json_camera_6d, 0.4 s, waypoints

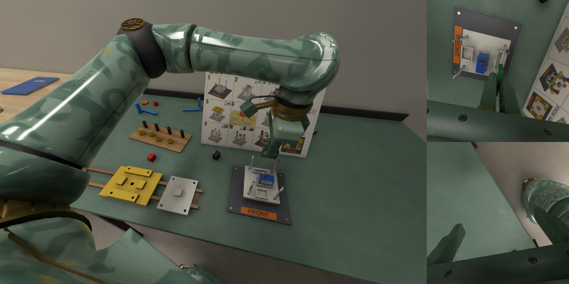R 438 178 171, 0 69 72, -52 62 -59, 110. L 153 24 380, 0 70 72, 20 -70 68, 7. Base. Head 29 46. Camera 445, 0 -70 -72
{"right": {"position": [0.438, 0.178, 0.171], "rotation": [0.853, 0.375, -0.362, -0.521, 0.616, -0.590], "gripper": 0.110}, "left": {"position": [0.153, 0.024, 0.380], "rotation": [-0.979, -0.145, 0.143, 0.203, -0.701, 0.684], "gripper": 0.007}, "base": [0.000, 0.000, 0.000], "head": [0.499, 0.799]}

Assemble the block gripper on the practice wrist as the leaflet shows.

{"right": {"position": [0.439, 0.178, 0.172], "rotation": [0.854, 0.369, -0.367, -0.520, 0.618, -0.589], "gripper": 0.110}, "left": {"position": [0.153, 0.055, 0.413], "rotation": [-0.979, -0.145, 0.143, 0.203, -0.701, 0.684], "gripper": 0.000}, "base": [0.000, 0.000, 0.000], "head": [0.498, 0.800]}
